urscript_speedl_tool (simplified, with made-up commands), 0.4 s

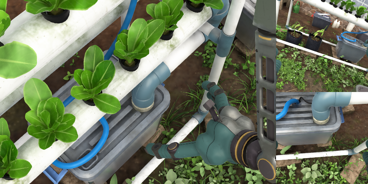R 106 1162 526, -51 65 57, 74 -1 67, 202, tips 0 -119 231, 37 117 234, 0 117 234, -37 117 234. L 109 1060 -389, -71 7 70, 63 -37 68, 202, tips 0 120 232, 37 -117 234, 0 -117 234, -37 -117 234. Camera 1607, -2 88 47, 100 2 0

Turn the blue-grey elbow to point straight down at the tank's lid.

halt
